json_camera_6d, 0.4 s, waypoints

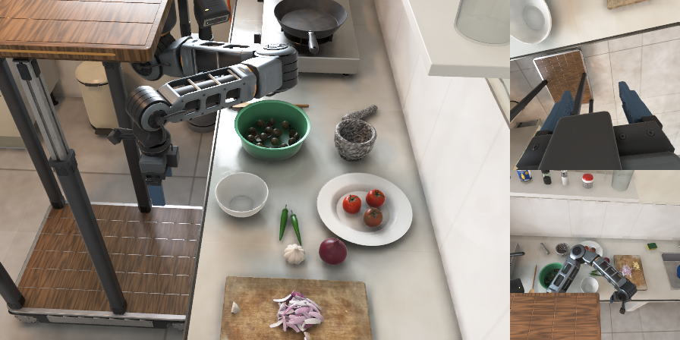R -211 36 1099, -2 69 72, -5 72 -69, 78. Camera 1091, 1 -69 -72
{"arm": {"position": [-0.211, 0.036, 1.099], "rotation": [0.999, 0.050, -0.020, -0.050, 0.722, -0.690], "gripper": 0.078}}

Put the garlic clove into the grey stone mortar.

{"arm": {"position": [-0.136, 0.133, 1.082], "rotation": [0.998, 0.054, -0.025, -0.057, 0.721, -0.691], "gripper": 0.069}}
